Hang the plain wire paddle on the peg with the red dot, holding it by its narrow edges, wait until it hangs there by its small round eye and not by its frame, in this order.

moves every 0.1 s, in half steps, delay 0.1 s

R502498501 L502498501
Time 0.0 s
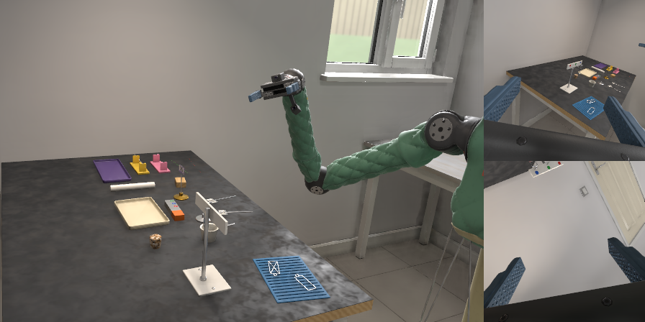C518 R524552582461507408586467461110e591652687 L607568397412507547547502588110e757636393

R503498499
R502500494500498500500
R502504484502496501500
R500510472504494501500
R499516459506490502500e483496483
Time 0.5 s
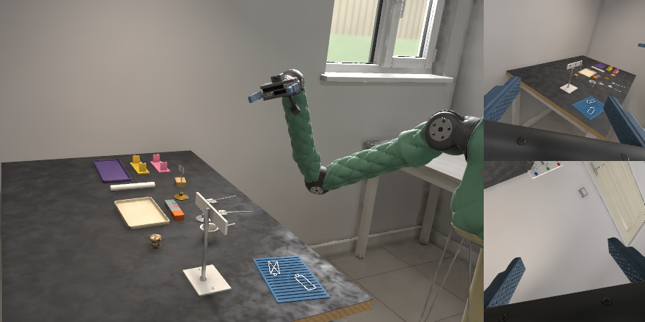C518 R524553580462508408587468462110e590651687 L607568397412507547547502588110e757636393

R500522446507488503500e477496476
R501528434509484506500
R504534426510482506500
R505540418510480506500
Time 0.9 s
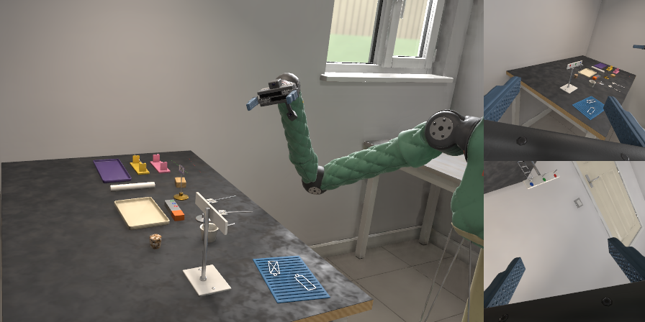C518 R523558570470511405590471468110e587650683 L607568397412507547547502588110e757636393

R508544409512478507500
R513550404512478507500e465484463
R516554401512476507500e465480464
R520562396514474508500e464480462 L504496501
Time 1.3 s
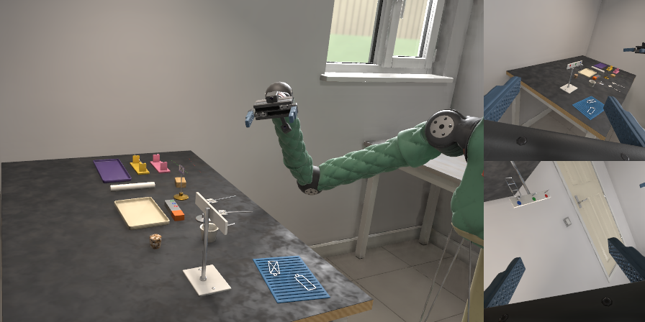C518 R524568551483518403595478479110e581648677 L607568397412507547547502588110e757636393

R524564396513472510500e461480457
R528568397515472510500e461478457
R532574399515472510500e462476455
R534574404515472510500e463474457
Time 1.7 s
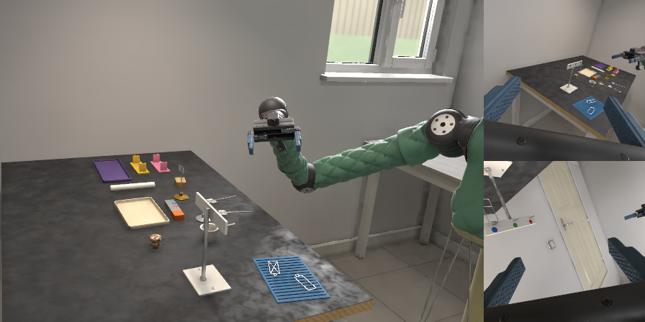C518 R528582529501528404599485496110e574644670 L607568397412507547547502588110e757636393

R536578409513472511500e464474455
R538582416513472511500e466474456
R536582426513474510500e469474460
R534578436513476510500e471472460
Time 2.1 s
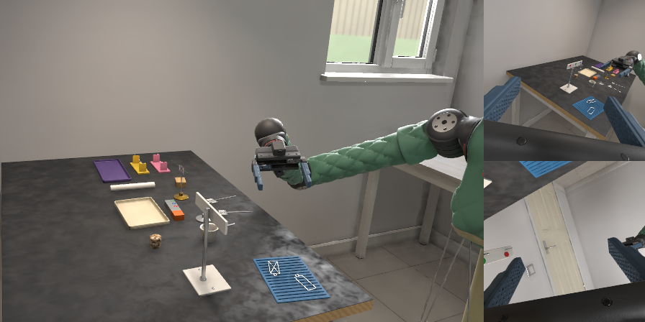C518 R536600508519539410598493517110e566636661 L607568397412507547547502588110e757635393

R533578444513476511500e472472463
R531576454512478509500e475474466
R528572462512480509500e477476467
R523566468510482508500e480478468
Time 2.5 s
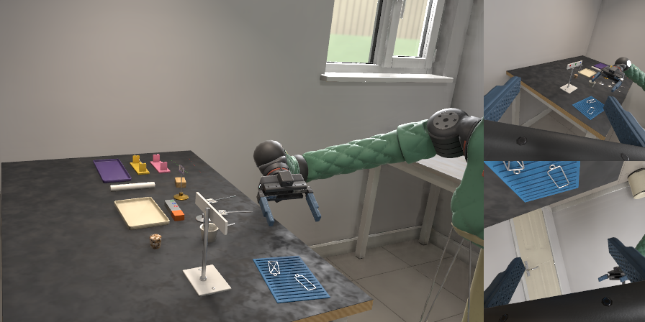C518 R542615497529547417595497531110e562632657 L608568397412507547547502588110e757635393

R520560476510484508500e481480471
R517552483509488506500e484482474
R515544489507490505500e487486478
R510536491505490504500e489488478
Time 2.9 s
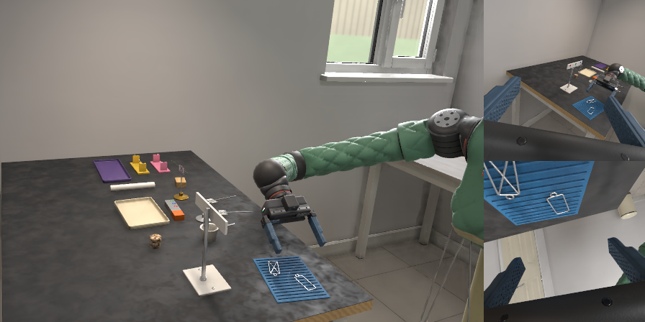C518 R546630491536555424591499542110e558626652 L608568397412507547547502588110e757635393

R506526496503492503500e492494482
R505516498503496503500e493496484
R504508500
hold
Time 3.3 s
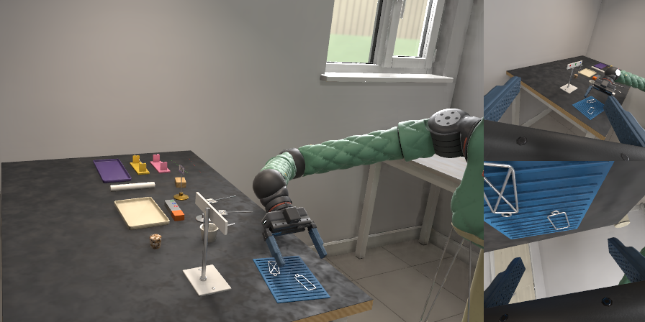C518 R547635490538557427589500546110e557624651 L608568397412507547547502588110e757635393

hold
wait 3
R500494504
R502494505
hold
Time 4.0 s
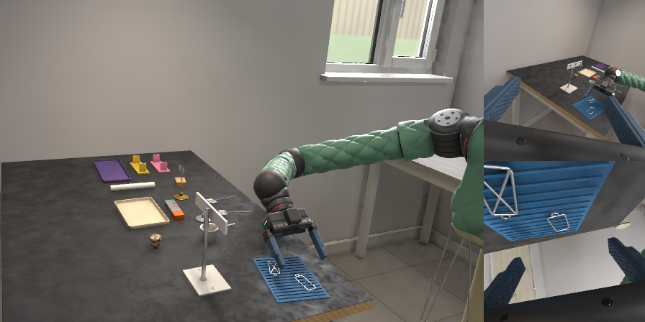C518 R548635490538557427589500546110e557624651 L608568397412507547547502588110e757635393

hold
hold
R501504498500500500460
R503510497500498500460
R504520495500498500460
